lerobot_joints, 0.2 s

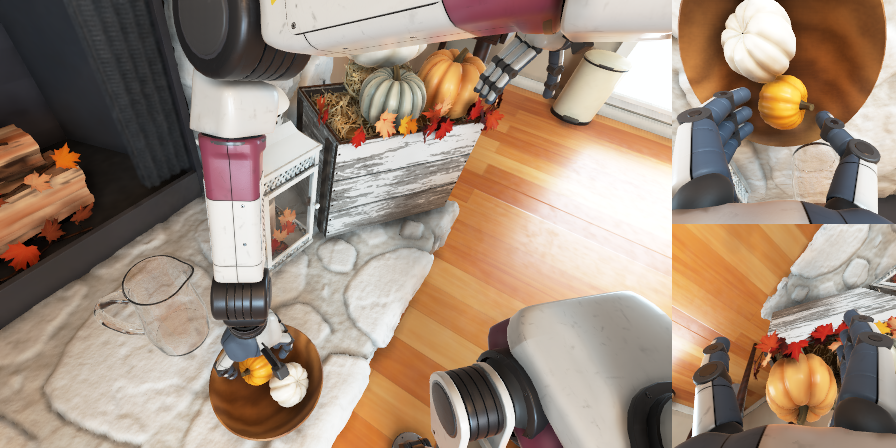R joints 165 -2 30 99 -39 -37 -36, 638 -51 693, 0 0 -100, 0 100 0, 126, tips 0 -75 145, 23 74 147, 0 74 147, -23 74 147. L joints 106 41 -2 88 -48 23 -56, 336 501 321, 0 0 -100, -44 90 0, 75, tips 0 47 145, 23 -45 147, 0 -45 146, -23 -45 147. Torso joints 9. Camera 92 468 962, 64 -22 -74, -20 -97 11
{"right_j1.pos": 164.9, "right_j2.pos": -2.4, "right_j3.pos": 30.5, "right_j4.pos": 99.5, "right_j5.pos": -39.4, "right_j6.pos": -37.4, "right_j7.pos": -35.9, "right_grip.pos": 100, "right_thumb_x.pos": 0.0, "right_thumb_y.pos": -75.3, "right_thumb_z.pos": 145.1, "right_index_x.pos": 23.0, "right_index_y.pos": 73.6, "right_index_z.pos": 146.7, "right_middle_x.pos": 0.0, "right_middle_y.pos": 73.6, "right_middle_z.pos": 146.7, "right_ring_x.pos": -23.0, "right_ring_y.pos": 73.6, "right_ring_z.pos": 146.7, "left_j1.pos": 106.2, "left_j2.pos": 40.8, "left_j3.pos": -2.3, "left_j4.pos": 88.4, "left_j5.pos": -47.6, "left_j6.pos": 22.9, "left_j7.pos": -56.5, "left_grip.pos": 59, "left_thumb_x.pos": 0.0, "left_thumb_y.pos": 47.0, "left_thumb_z.pos": 145.3, "left_index_x.pos": 23.0, "left_index_y.pos": -45.5, "left_index_z.pos": 146.9, "left_middle_x.pos": 0.0, "left_middle_y.pos": -45.4, "left_middle_z.pos": 146.5, "left_ring_x.pos": -23.0, "left_ring_y.pos": -45.3, "left_ring_z.pos": 146.6, "t1.pos": 8.7}

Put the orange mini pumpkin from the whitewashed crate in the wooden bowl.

{"right_j1.pos": 164.9, "right_j2.pos": -2.3, "right_j3.pos": 30.5, "right_j4.pos": 99.5, "right_j5.pos": -39.4, "right_j6.pos": -37.4, "right_j7.pos": -35.9, "right_grip.pos": 100, "right_thumb_x.pos": 0.0, "right_thumb_y.pos": -75.3, "right_thumb_z.pos": 145.1, "right_index_x.pos": 23.0, "right_index_y.pos": 73.6, "right_index_z.pos": 146.8, "right_middle_x.pos": 0.0, "right_middle_y.pos": 73.6, "right_middle_z.pos": 146.8, "right_ring_x.pos": -23.0, "right_ring_y.pos": 73.6, "right_ring_z.pos": 146.8, "left_j1.pos": 114.6, "left_j2.pos": 41.1, "left_j3.pos": -8.7, "left_j4.pos": 97.0, "left_j5.pos": -46.3, "left_j6.pos": 24.9, "left_j7.pos": -59.0, "left_grip.pos": 91, "left_thumb_x.pos": 0.0, "left_thumb_y.pos": 71.9, "left_thumb_z.pos": 144.9, "left_index_x.pos": 23.0, "left_index_y.pos": -65.4, "left_index_z.pos": 146.9, "left_middle_x.pos": 0.0, "left_middle_y.pos": -66.8, "left_middle_z.pos": 147.0, "left_ring_x.pos": -23.0, "left_ring_y.pos": -67.3, "left_ring_z.pos": 147.1, "t1.pos": 8.8}
